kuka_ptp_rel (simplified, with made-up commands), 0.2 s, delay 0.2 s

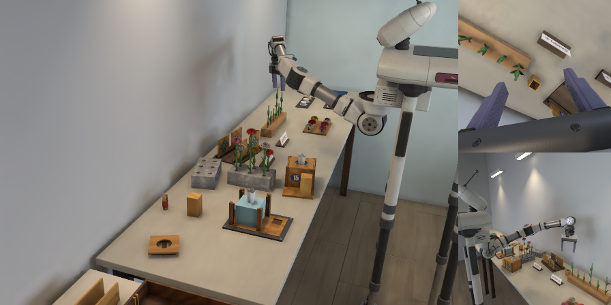R joints 4 110 88 58 69 105 71, 736 -356 1080, -9 1 -100, -69 72 7, 75. Torso joints 609. Base. Camera 135 1923 1742, 33 -86 -40, -93 -36 2

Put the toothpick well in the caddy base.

PTP_REL {A1 0.76, A2 -2.91, A3 0.74, A4 -6.23, A5 2.01, A6 0.74, A7 17.96}
